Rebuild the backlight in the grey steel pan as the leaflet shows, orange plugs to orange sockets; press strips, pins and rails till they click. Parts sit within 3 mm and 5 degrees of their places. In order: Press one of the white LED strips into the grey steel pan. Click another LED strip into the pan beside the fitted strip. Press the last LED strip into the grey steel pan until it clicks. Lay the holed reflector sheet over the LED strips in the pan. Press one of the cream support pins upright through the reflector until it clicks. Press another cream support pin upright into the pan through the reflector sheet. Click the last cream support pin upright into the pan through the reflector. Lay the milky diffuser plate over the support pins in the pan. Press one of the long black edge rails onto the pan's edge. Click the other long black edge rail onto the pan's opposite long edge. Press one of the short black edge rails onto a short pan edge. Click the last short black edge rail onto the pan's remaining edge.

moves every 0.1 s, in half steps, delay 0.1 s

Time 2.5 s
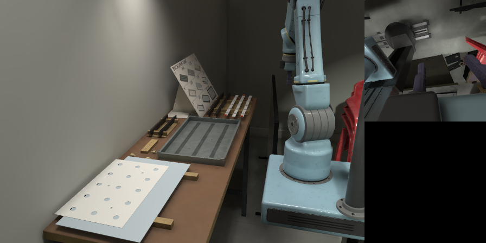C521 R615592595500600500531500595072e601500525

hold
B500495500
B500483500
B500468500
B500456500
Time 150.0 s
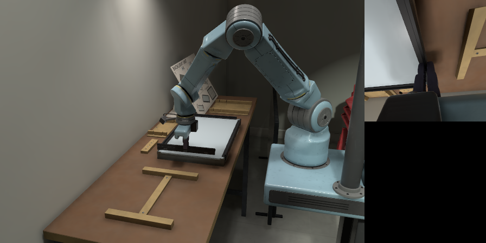C521 R505632525500600500471500404004e546522487

hold
R500500500500500500500
hold
R501502502
R506508508
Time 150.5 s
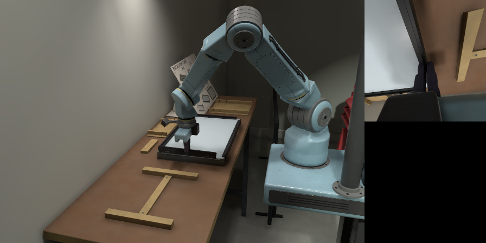C521 R505633524500600500468500405004e546523485

R511514514
R508518514498502501500
R503520510
R502518506500500500500
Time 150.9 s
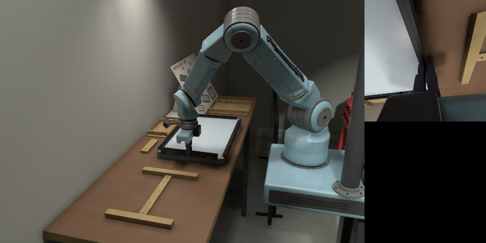C521 R507636526500600499468499405004e545523487

R501512502
R500510500
R498514501
R498518501
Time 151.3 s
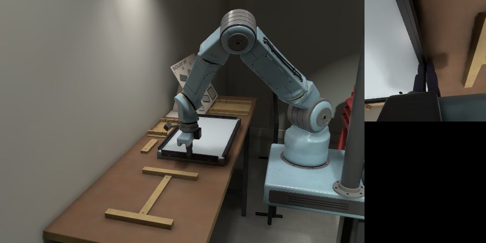C521 R507639526500600499468500405004e543525488

R498522501
R497524500
hold
hold
R500512500
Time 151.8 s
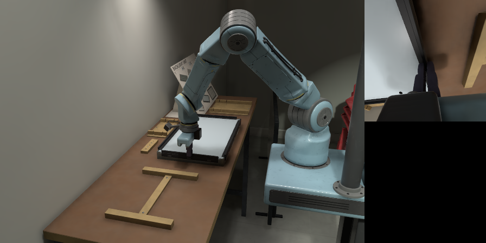C521 R507639526500600499468499405004e542525488

R500502500500500500510
R501500502500500500508
R501498502501500502540
R501480502500500500540
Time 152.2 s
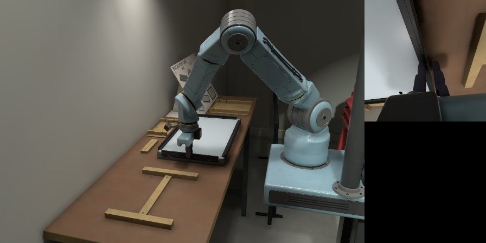C521 R507639527500600499468499405015e543525488

R501458502500500500540
R503440500500500500540
R504430499500500500530
R516422495
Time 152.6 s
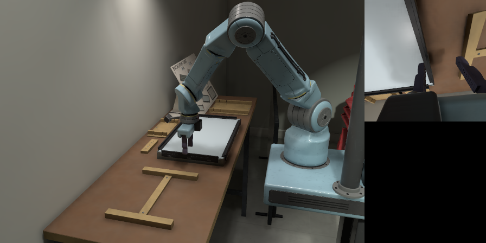C521 R508629527500600499468499405064e548520487

R529420492
R532430489
R527448492
R515472496
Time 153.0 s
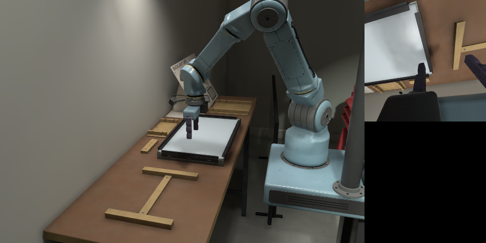C521 R513612525500600499468499405072e563510487

hold
hold
hold
hold
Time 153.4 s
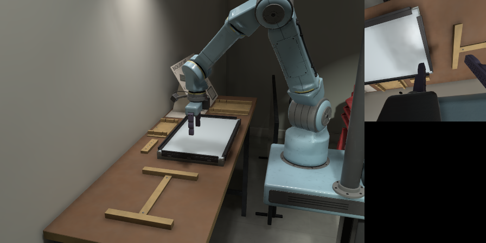C521 R515610525500600500468500405072e567508487

hold
hold
hold
hold
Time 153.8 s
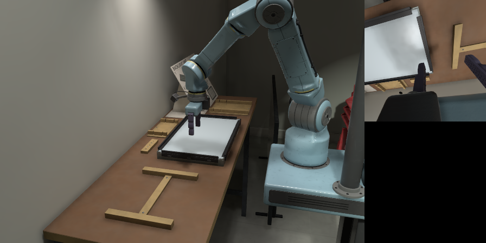C521 R515610525500600500468500405072e567508487

hold
hold
hold
hold
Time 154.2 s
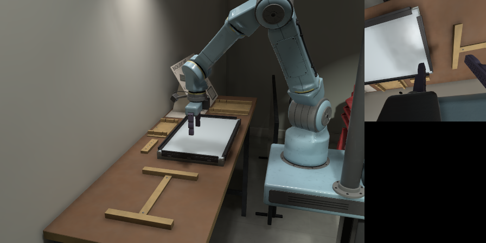C521 R515610525500600500468500405072e567508487

done
